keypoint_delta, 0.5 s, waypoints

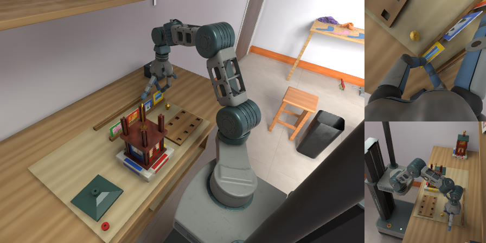R -64 561 825, -2 100 -3, -83 0 55, 0, tips 0 -9 156, 129 0 133, 0 8 156, -126 0 136. Base. Camera 655, 5 68 73, 100 -8 0

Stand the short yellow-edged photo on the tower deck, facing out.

R501427401508500517501500497t500505498i500500500m500491495r500500500 B500500500
